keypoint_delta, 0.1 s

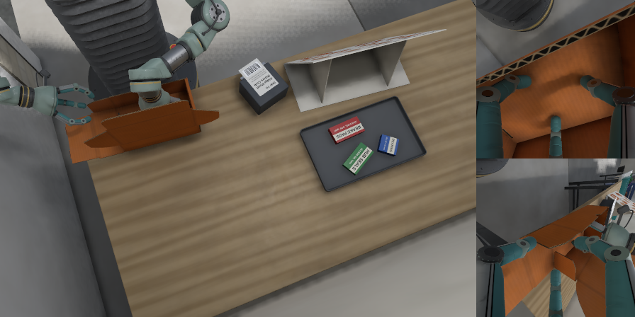R -446 1080 463, 78 62 10, 60 -70 -38, 64, tips 0 -40 146, 35 20 146, -35 20 147. L -226 1140 464, 0 100 0, 93 0 37, 83, tips 0 49 146, 43 -23 145, -44 -25 146. Base. Camera 1956, 2 96 27, 100 -2 0

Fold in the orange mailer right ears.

R536500508500501500505491502t500500500i500500500m500500499 L501512502505499504497501500t500501500i502498501m500500501 B500500500
